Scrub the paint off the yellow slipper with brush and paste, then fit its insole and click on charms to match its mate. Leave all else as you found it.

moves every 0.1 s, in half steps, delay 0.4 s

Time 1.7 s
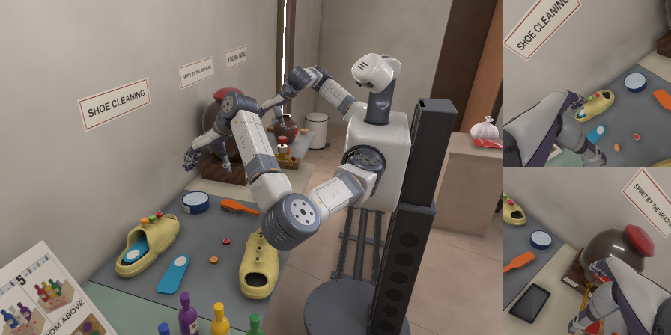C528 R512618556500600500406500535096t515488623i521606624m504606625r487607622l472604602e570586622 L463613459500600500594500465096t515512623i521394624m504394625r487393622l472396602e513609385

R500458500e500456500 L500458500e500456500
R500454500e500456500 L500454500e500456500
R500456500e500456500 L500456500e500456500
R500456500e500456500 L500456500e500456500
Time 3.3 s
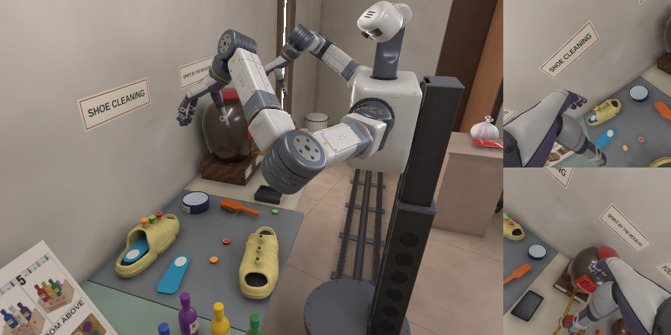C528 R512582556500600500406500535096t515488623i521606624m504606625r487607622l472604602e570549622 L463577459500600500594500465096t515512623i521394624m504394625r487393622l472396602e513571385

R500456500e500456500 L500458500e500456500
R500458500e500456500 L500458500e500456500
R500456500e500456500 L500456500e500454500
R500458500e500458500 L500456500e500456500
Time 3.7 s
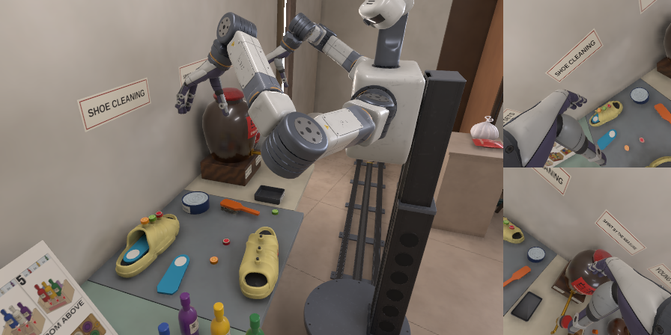C528 R512575556500600500406500535096t515488623i521606624m504606625r487607622l472604602e570542622 L463570459500600500594500465096t515512623i521394624m504394625r487393622l472396602e513565385

R500454500e500456500 L500454500e500456500
R500454500e500454500 L500454500e500456500
R500454500e500454500 L500456500e500454500
R500456500e500456500 L500456500e500454500
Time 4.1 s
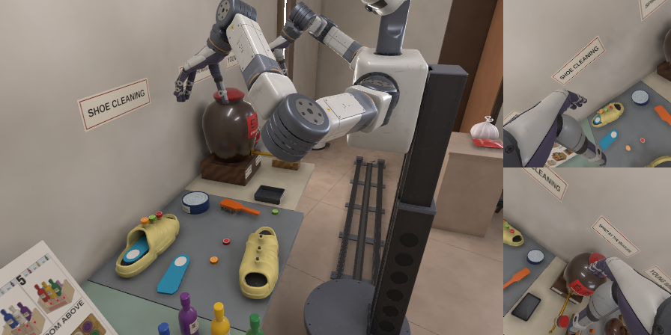C528 R512567556500600500406500535096t515488623i521606624m504606625r487607622l472604602e570534622 L463562459500600500594500465096t515512623i521394624m504394625r487393622l472396602e513557385

R500460500e500458500 L500460500e500458500
R500458500e500458500 L500458500e500458500
R500458500e500458500 L500458500e500458500
R500458500e500458500 L500458500e500458500
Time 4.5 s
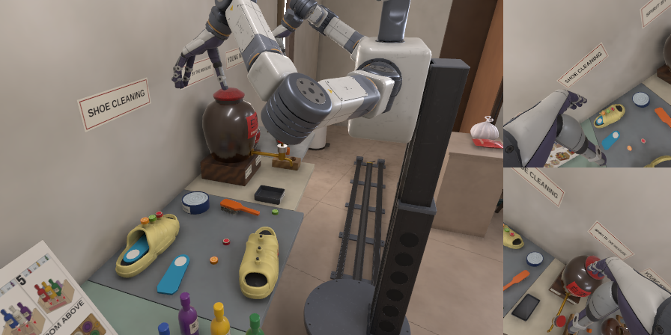C528 R512556556500600500406500535096t515488623i521606624m504606625r487607622l472604602e570523622 L463552459500600500594500465096t515512623i521394624m504394625r487393622l472396602e514545385

R500464500e500460502 L500462500e502458498
R500470500e498462502 L500470500e504460496
R500478500e500472502 L500478500e504470496
R500486500e500484500 L500486500e502484498
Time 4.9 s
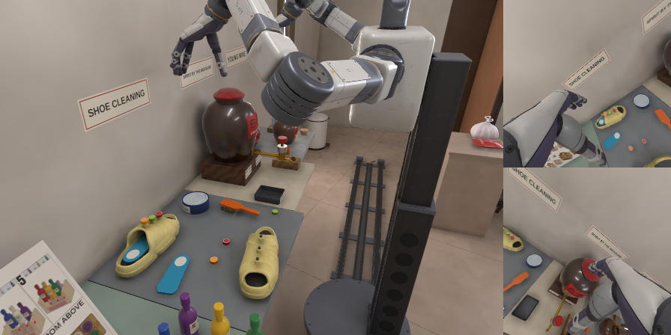C528 R512548556500600500406500535096t515488623i521606624m504606625r487607622l472604602e570514622 L463543459500600500594500465096t515512623i521394624m504394625r487393622l472396602e514537385

R500492500 L500492500
hold
hold
hold
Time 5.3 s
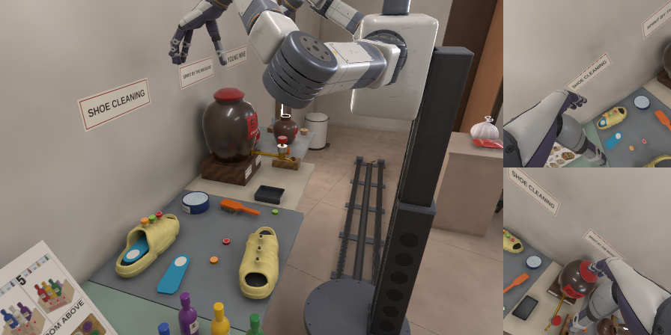C528 R512543556500600500406500535096t515488623i521606624m504606625r487607622l472604602e570509622 L463538459500600500594500465096t515512623i521394624m504394625r487393622l472396602e514532384

hold
B500501505
B500504514
B500507525
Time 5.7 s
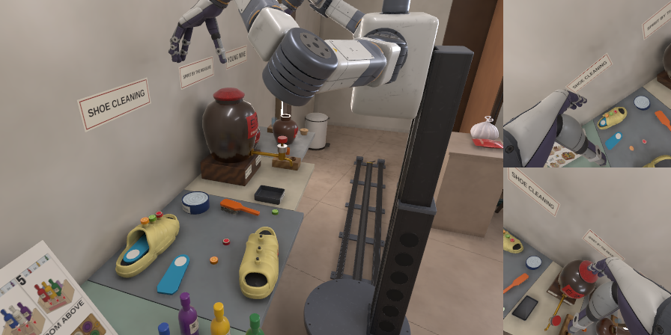C528 R512542556500600500406500535096t515488623i521606624m504606625r487607622l472604602e570508622 L463537459500600500594500465096t515512623i521394624m504394625r487393622l472396602e514531384

B500510536
B501513547
B501516556
B501518563
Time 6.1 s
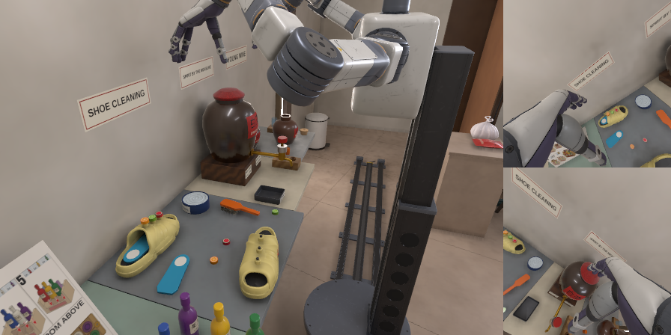C528 R510542552500600500405500531096t515488623i521606624m504606625r487607622l472604602e565508620 L464537453500600500595500469096t515512623i521394624m504394625r487393622l472396602e518531380

B503520570
B505521575
B506522579
B507523582
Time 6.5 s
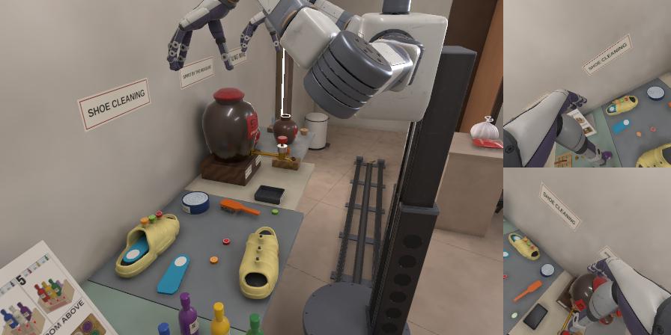C528 R500542533500600500402500518096t515488623i521606624m504606625r487607622l472604602e550508610 L469537429500600500598500482096t515512623i521394624m504394625r487393622l472396602e529531367

B508523582
B510522582
B511520578
B511518575
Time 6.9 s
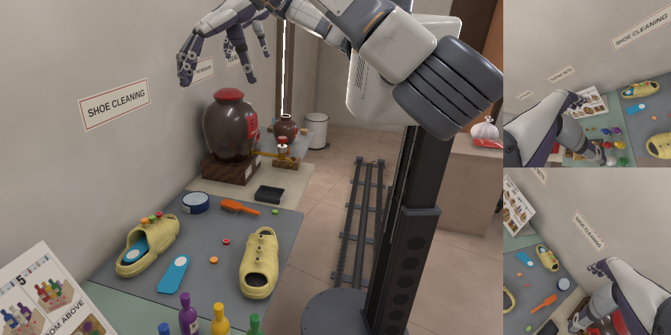C528 R489542496500600500400500493096t515488623i521606624m504606625r487607622l472604602e514508580 L484537387500600500600500507096t515512623i521394624m504394625r487393622l472396602e561531340

B511516569
B510514561
B509512554
B508508544
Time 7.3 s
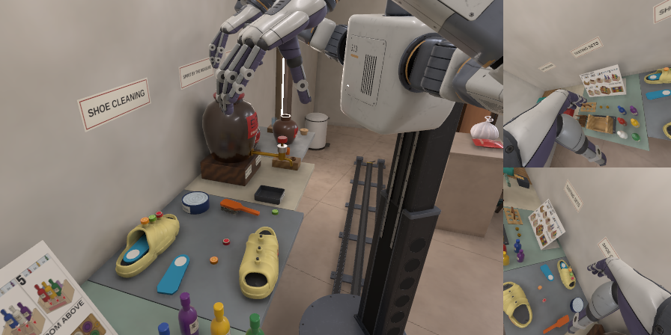C528 R485542460500600500404500470096t515488623i521606624m504606625r487607622l472604602e490508548 L505537353500600500596500530096t515512623i521394624m504394625r487393622l472396602e591531325

B507506534
B504504523
B502502511
hold
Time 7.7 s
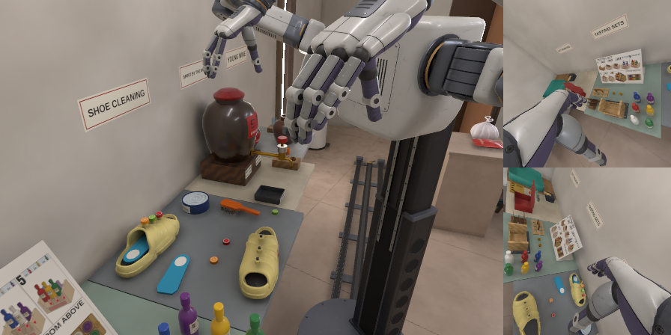C528 R485542436500600500410500455096t515488623i521606624m504606625r487607622l472604602e476508524 L523537334500600500590500545096t515512623i521394624m504394625r487393622l472396602e612531320

hold
hold
hold
hold
